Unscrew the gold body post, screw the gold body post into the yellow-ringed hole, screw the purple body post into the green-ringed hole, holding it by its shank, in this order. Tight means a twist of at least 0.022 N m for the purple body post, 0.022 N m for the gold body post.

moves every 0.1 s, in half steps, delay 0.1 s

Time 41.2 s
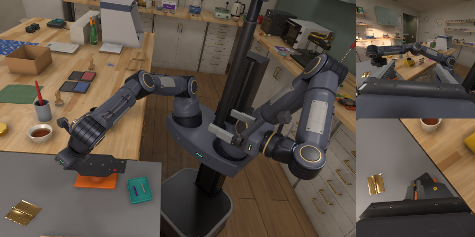C535 R428657385456587524547500588005e478606446 L544591385426507566567503574110e618557411

R500502500498460502500e464456550
R500502498498434500500
R500502498500418498500
R500502498500408500500
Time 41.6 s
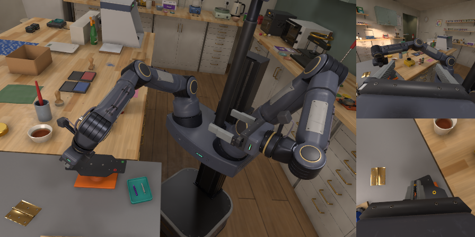C535 R427657385451586514528500596005e472598455 L544591385426507567567503574110e618557411

R500502498500406500500e453472591
R500502498502408500500
R502502498502408500500
R502502498500408500500e455522569
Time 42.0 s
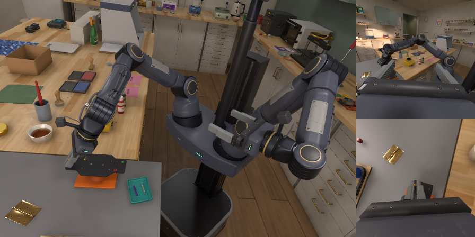C535 R428657385456587476452500588005e462591475 L544591385426507566567503574110e618557411

R504502499500408500500
R504502499502408500500
R504502499502406502500e459568525
R504502501500408502500
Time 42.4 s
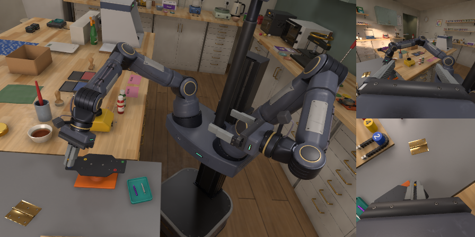C535 R428657384482587454407501536005e453598488 L544591385426507566567503574110e618557411

R504502501500406502500
R504502501500410502500
R504502501500410502500
R502502500500426502500
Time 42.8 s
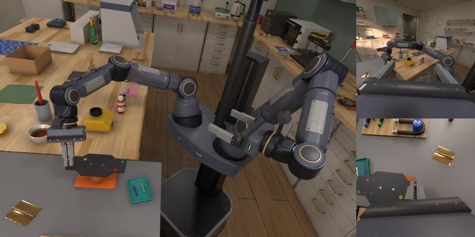C535 R429657384516587453405501469005e448613484 L544591385426507566567503574110e618557411

R502502500498446502510
R502502502498472502500
R502502500500492502500
hold
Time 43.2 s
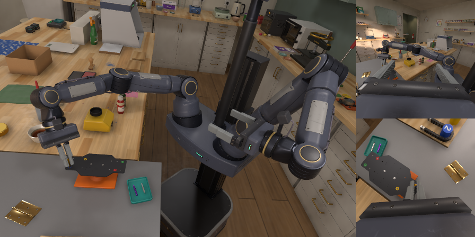C535 R429657384534586463426500433005e453618470 L543591385426507566567503574110e618557411

R500500502
R500500502
hold
hold
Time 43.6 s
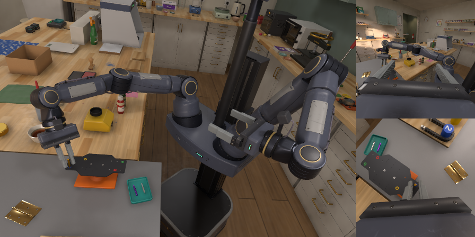C535 R429657384534587463426500433015e453618470 L544591385426507566567503574110e618557411

R500500500500520500500e484500530
R500500500500542500500
R497500504500566500500
R500500502500584500500
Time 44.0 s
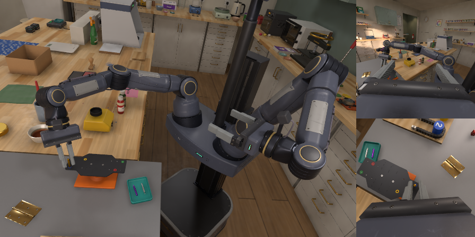C535 R429657384525587457413500450015e450617476 L543591385426507566567503574110e618557411

R500500502500590500500e497446558
R500500502498592500500
R498502502498594500500
R500500502498594498500e536432480
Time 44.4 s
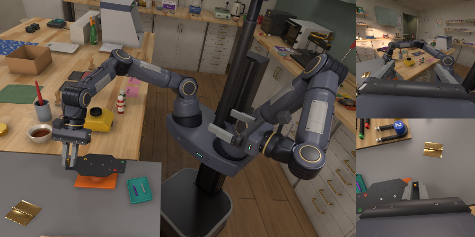C535 R428657384491587451401499516015e449605489 L544591385426507567567503574110e618557411

R500500502500592498500
R499500504500594500500
R499498504500596500500e547472433
R497500504500594500500
